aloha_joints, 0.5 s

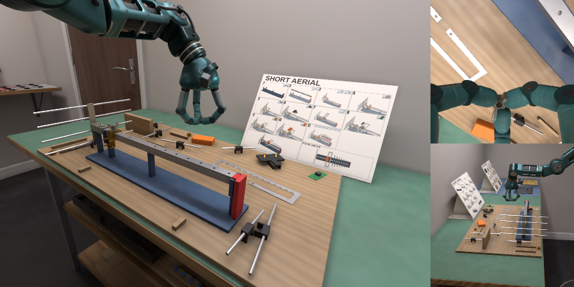R joints -3 43 49 -40 -83 -100, 627 -41 152, 3 -2 -100, -28 96 -3, 9, tips 0 -15 136, 9 5 136, -11 6 136. Torso joints 797. Base. Camera 210 -362 315, 78 50 -38, 56 -83 5
[-0.060, 0.752, 0.860, -0.705, -1.440, -1.751, 0.06, 0.000, -0.015, 0.136, 0.009, 0.005, 0.136, -0.011, 0.006, 0.136, 0.797, 0.000, 0.000, 0.000]

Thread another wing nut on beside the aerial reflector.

[-0.331, 0.758, 0.841, -0.714, -1.671, -1.439, 0.00, 0.000, -0.009, 0.132, 0.007, 0.001, 0.134, -0.006, 0.000, 0.132, 0.797, 0.000, 0.000, 0.000]
